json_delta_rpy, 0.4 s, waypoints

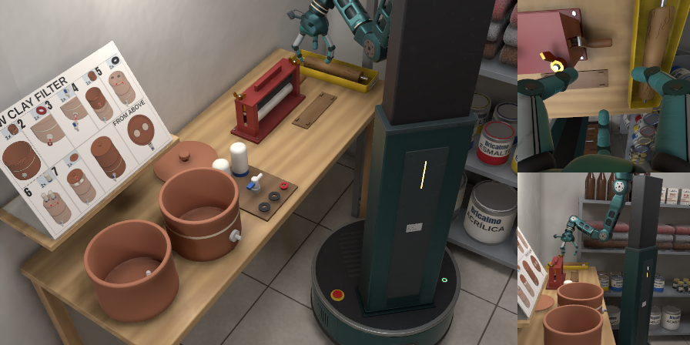R 396 187 934, 3 0 -100, 26 -97 1, 85, tips 0 -49 153, 45 26 152, -45 26 152. Base. Camera -1302 530 2021, 73 -6 -68, -13 -99 -6

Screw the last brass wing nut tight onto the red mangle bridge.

{"arm": {"position": {"x": -2.3, "y": 1.5, "z": 0.6}, "rotation": {"roll": 0.2, "pitch": 0.3, "yaw": 1.2}, "grip": 0.65, "thumb": {"thumb_x": 0.0, "thumb_y": -13.8, "thumb_z": -0.1}, "index": {"index_x": 2.0, "index_y": 1.0, "index_z": 0.0}, "middle": {"middle_x": -2.0, "middle_y": 1.0, "middle_z": 0.0}}, "base": {"forward": 0.4, "left": 0.0, "turn_left": 0.0}}
